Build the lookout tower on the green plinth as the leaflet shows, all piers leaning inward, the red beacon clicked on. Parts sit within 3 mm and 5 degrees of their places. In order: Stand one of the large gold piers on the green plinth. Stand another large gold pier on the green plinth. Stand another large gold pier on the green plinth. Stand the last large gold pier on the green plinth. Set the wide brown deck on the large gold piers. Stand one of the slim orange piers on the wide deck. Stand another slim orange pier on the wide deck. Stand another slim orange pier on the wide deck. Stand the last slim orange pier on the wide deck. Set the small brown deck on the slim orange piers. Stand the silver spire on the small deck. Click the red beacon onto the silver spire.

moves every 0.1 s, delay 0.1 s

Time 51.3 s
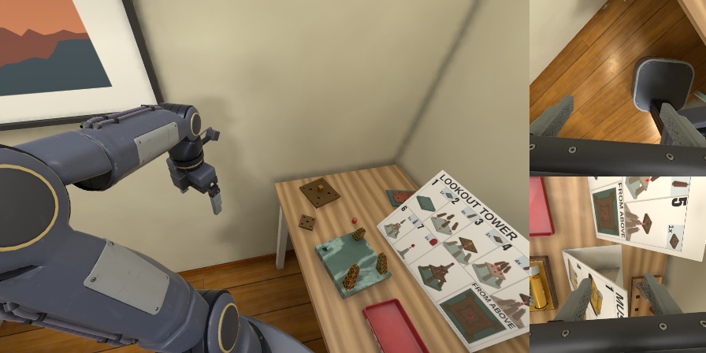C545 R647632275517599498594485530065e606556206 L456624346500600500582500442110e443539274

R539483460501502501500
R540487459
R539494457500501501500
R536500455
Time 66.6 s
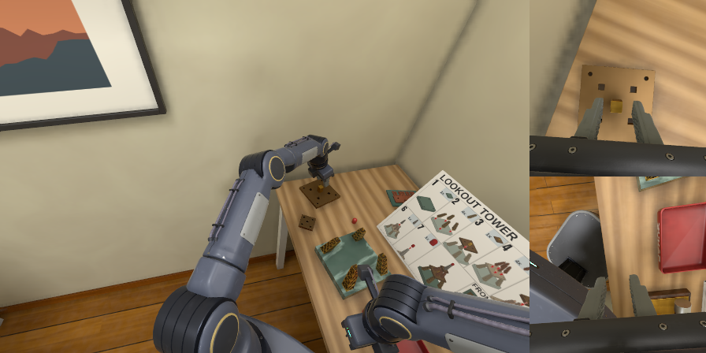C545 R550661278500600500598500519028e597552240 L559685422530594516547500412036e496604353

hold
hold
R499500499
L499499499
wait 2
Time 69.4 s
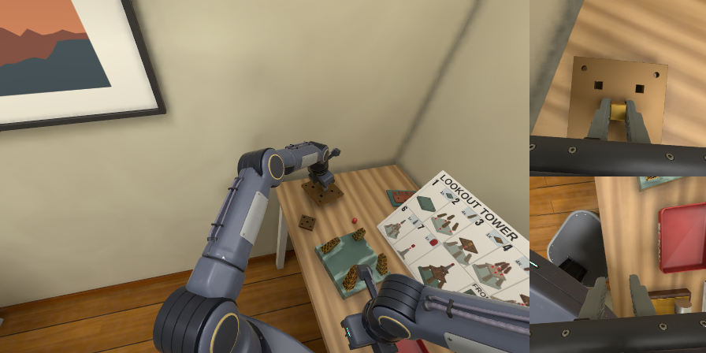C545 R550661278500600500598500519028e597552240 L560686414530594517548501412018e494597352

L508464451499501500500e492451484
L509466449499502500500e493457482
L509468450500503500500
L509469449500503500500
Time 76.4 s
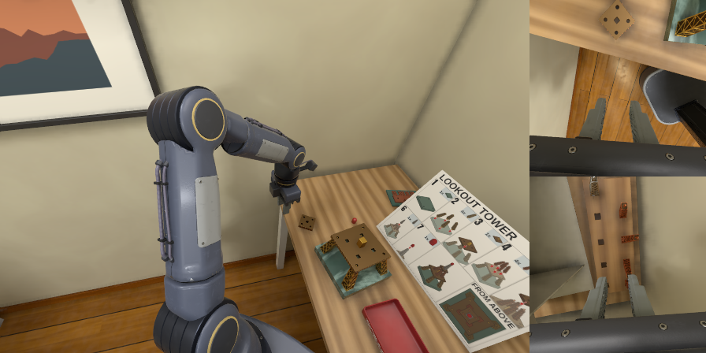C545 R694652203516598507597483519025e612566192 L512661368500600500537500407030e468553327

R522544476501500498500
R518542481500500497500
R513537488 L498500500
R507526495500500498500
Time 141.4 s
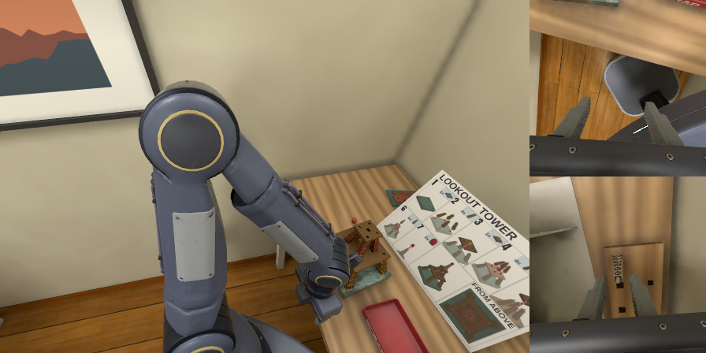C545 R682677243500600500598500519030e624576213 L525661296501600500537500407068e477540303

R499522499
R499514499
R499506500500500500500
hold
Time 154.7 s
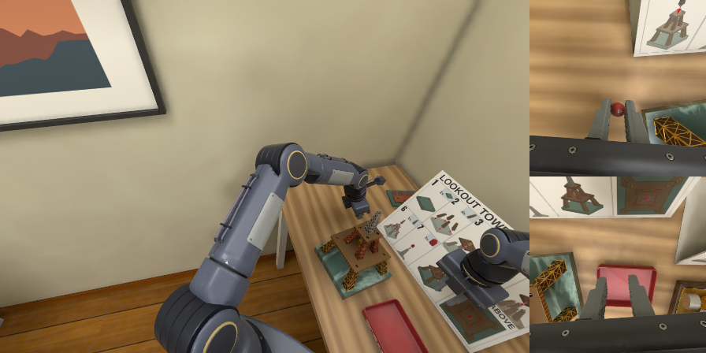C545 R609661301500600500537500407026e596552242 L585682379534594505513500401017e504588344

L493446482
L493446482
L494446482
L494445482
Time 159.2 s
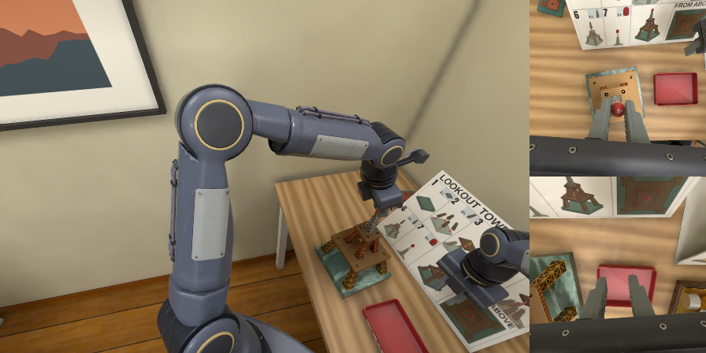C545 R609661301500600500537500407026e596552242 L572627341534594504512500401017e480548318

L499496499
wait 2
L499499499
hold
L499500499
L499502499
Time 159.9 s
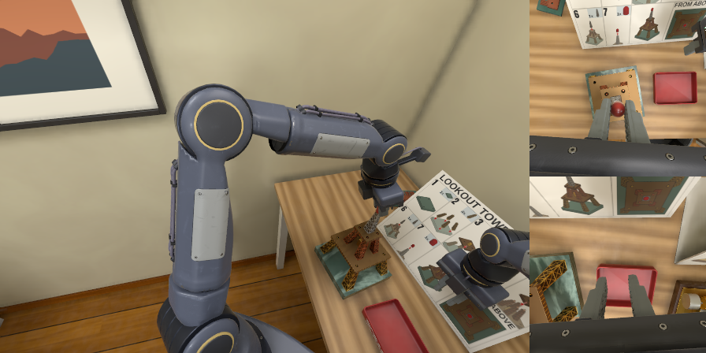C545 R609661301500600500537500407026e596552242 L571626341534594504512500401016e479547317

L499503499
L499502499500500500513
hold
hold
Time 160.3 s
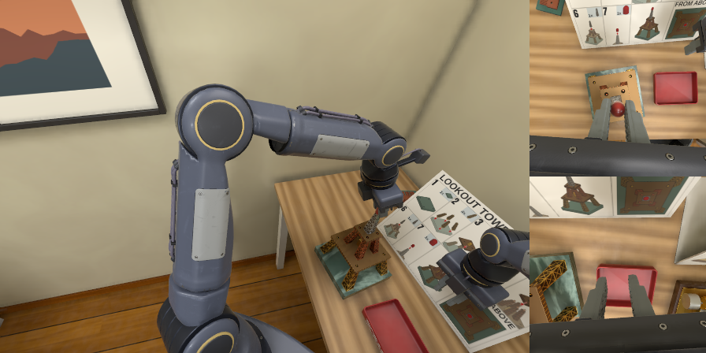C545 R609661301500600500537500407026e596552242 L571627341534594504512500401016e480548318

hold
hold
hold
hold
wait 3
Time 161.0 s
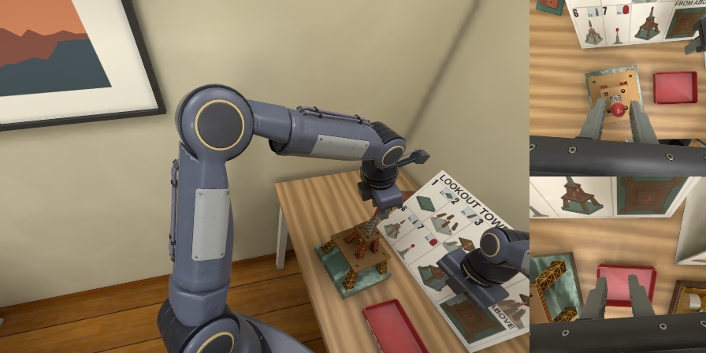C545 R609661301500600500537500407026e596552242 L571628341534594504512500401029e480548318

L499496500
L499486499
L495476496500500500540
L483469488
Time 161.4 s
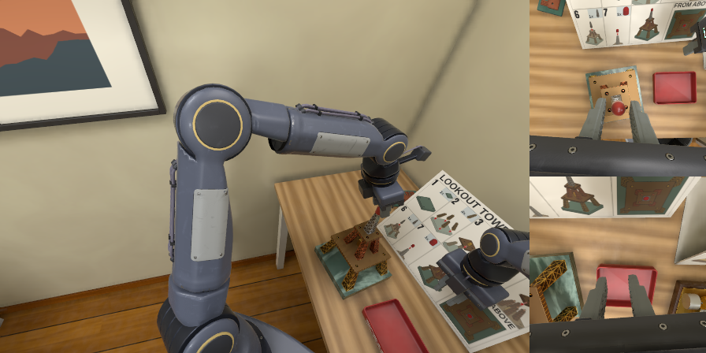C545 R609661301500600500537500407026e596552242 L571623340534594504512500401029e478547316

L471470481
L461476474
L457485472
L455492471
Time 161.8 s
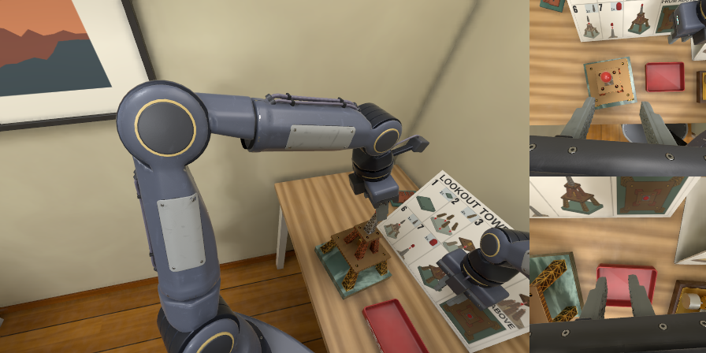C545 R609661301500600500537500407026e596552242 L557613331534594504512500401070e463541306

L458497473
L466500477
L476501484
L488501492
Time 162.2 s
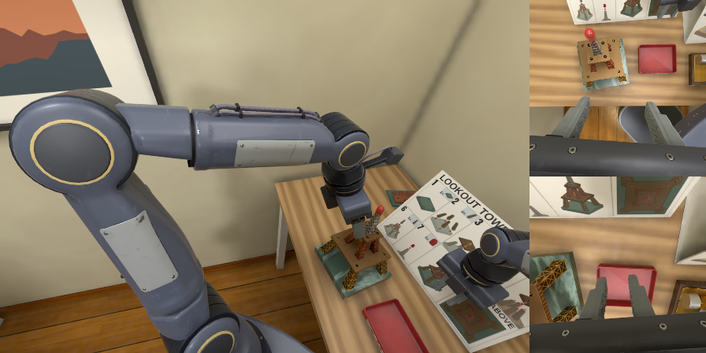C545 R609661301500600500537500407026e596552242 L543613322534594504512500401069e451540296

hold
hold
hold
hold
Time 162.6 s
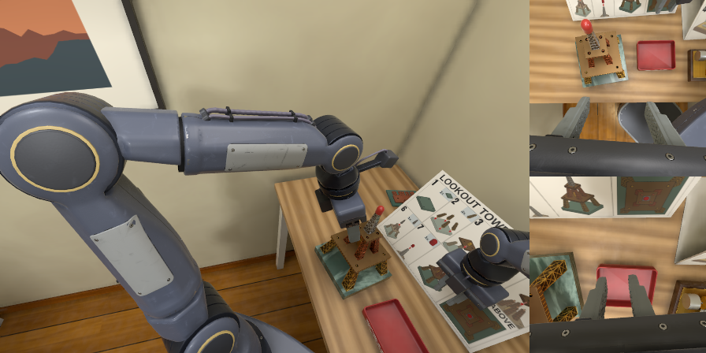C545 R609661301500600500537500407026e596552242 L542613322534594504512500401069e450540295

hold
hold
hold
hold
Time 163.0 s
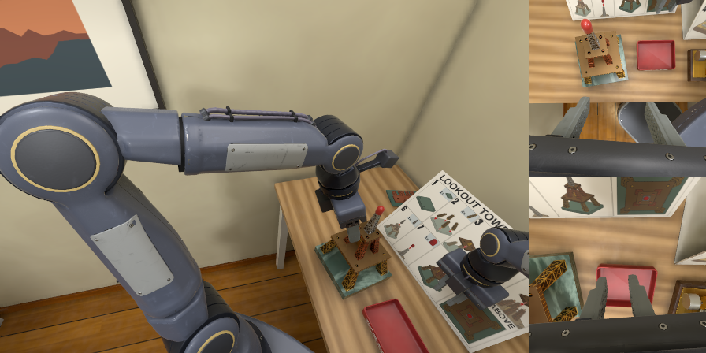C545 R609661301500600500537500407026e596552242 L542613322534594504512500401069e450540295

hold
hold
hold
hold
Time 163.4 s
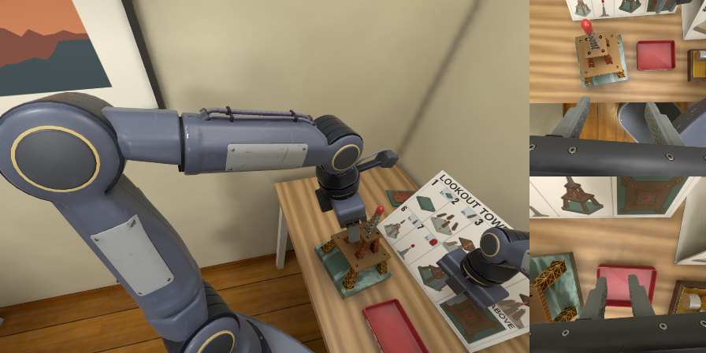C545 R609661301500600500537500407026e596552242 L542613322534594504512500401069e450540295

done
